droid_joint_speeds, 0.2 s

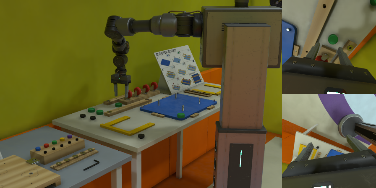R joints 128 34 -125 121 -65 20 -102, 461 -258 343, 0 0 -100, -100 -5 0, 110. L joints 85 72 -120 83 -55 3 80, 406 609 71, 0 0 -100, 38 93 -1, 60. Torso joints 854. Base. Camera -1859 338 727, 96 6 -28, 7 -100 0

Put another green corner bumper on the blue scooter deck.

[0.00, -0.01, 0.00, 0.00, 0.00, 0.00, 0.01, 0.00, -0.07, -0.02, 0.00, -0.16, 0.08, 0.08, -0.09, 0.46, 0.000, 0.000, 0.000, 0.00]
